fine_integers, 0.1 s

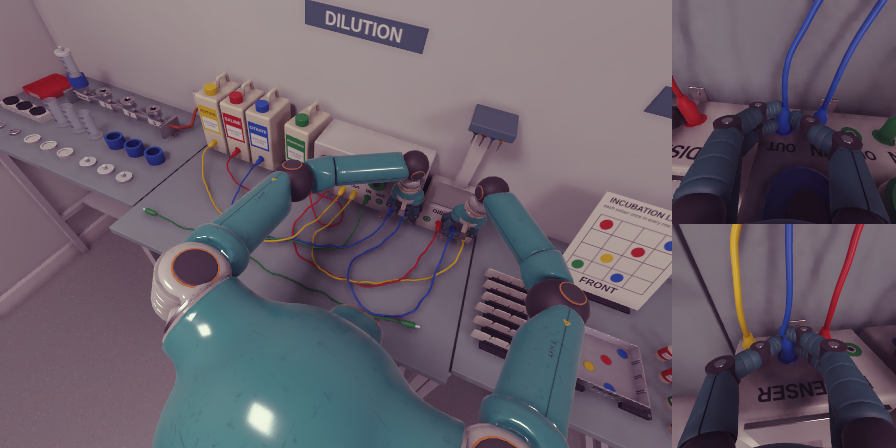R 648 -91 48, 20 12 -97, -15 98 9, 1, tips 0 -9 140, 12 2 145, -12 16 147. L 626 65 54, 24 -2 -97, -14 99 -6, 6, tips 0 13 144, 12 -8 146, -12 -13 146. Base. Camera -85 -55 784, 58 28 -76, 52 -85 8
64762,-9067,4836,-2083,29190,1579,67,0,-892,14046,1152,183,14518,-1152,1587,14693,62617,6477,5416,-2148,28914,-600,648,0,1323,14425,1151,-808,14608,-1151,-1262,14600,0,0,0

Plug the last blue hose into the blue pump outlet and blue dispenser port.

66265,-9066,4986,-1978,28994,1609,0,0,2484,11530,1152,-3192,12051,-1151,-2154,12494,64233,7385,5220,-2358,28736,-550,0,0,515,14124,1151,-40,14321,-1152,-582,14400,5,-2,-1
